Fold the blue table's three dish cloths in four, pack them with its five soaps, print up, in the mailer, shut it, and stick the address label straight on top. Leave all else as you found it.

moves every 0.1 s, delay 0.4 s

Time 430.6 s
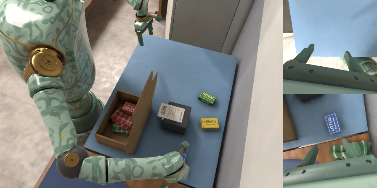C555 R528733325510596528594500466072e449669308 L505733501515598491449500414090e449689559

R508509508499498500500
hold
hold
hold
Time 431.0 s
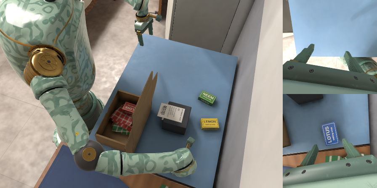C555 R535742332508595529596500474072e459676315 L505733501515598491449500414090e449689559

hold
R500503501
R500507502
R501512504e503502503
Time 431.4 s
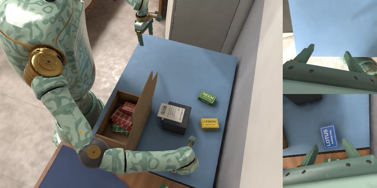C555 R537743333507596528597500475072e461677317 L505733501515598491449500414090e449689559

R501516505
R501518506
R501520506
R501520506
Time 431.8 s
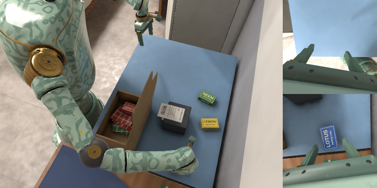C555 R537746334507596528597500475072e462678318 L505733501515598491449500414090e449689559

R501517505
R501513504
R500508502
R500503501
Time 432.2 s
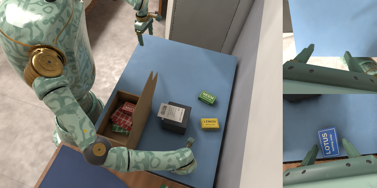C555 R538755336507596528597500474072e464682322 L505733501515598491449500414090e449689559

hold
hold
hold
R500500500500499500495
